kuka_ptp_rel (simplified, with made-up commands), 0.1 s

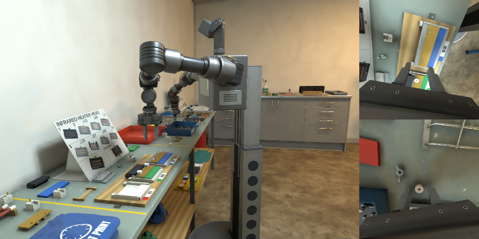R joints 68 87 -117 52 -48 27 -111, 208 -828 19, 0 0 -100, -5 -100 0, 38. L joints 103 22 -114 119 -68 1 -106, 443 157 147, 0 0 -100, -93 36 0, 44. Torso joints 828. Base. Camera 456 1365 461, -13 -97 -18, -99 13 -2

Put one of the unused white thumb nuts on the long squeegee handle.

R: PTP_REL {A1 -0.05, A2 0.01, A3 -0.01, A4 0.02, A5 0.03, A6 0.03, A7 0.03}
R: GRIP(12.0)
L: PTP_REL {A1 0.01, A2 0.04, A3 0.00, A4 0.08, A5 0.00, A6 -0.03, A7 0.03}
